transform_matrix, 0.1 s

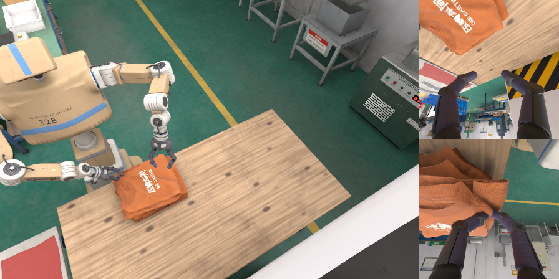R 301 117 889, -5 60 -80, -100 -8 0, 0, tips 0 -6 147, 0 10 148. L 514 330 1171, 35 -25 -90, 58 82 0, 45, tips 0 31 146, 0 -31 147. Base. Camera 1076 265 2178, -49 26 -83, 46 89 1
right matrix: 0.062 -0.997 -0.045 0.301 -0.796 -0.076 0.600 0.117 -0.602 -0.001 -0.799 0.889; gripper: 0.000; thumb: 0.000 -0.006 0.147; index: 0.000 0.010 0.148
left matrix: -0.737 0.578 0.350 0.514 0.521 0.816 -0.251 0.330 -0.431 -0.003 -0.903 1.171; gripper: 0.045; thumb: 0.000 0.031 0.146; index: 0.000 -0.031 0.147
base: 0.000 0.000 0.000

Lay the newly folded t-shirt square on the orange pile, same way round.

right matrix: 0.062 -0.997 -0.045 0.302 -0.797 -0.077 0.598 0.118 -0.600 -0.001 -0.800 0.888; thumb: 0.000 0.030 0.121; index: 0.000 -0.039 0.108
left index: 0.000 -0.030 0.147
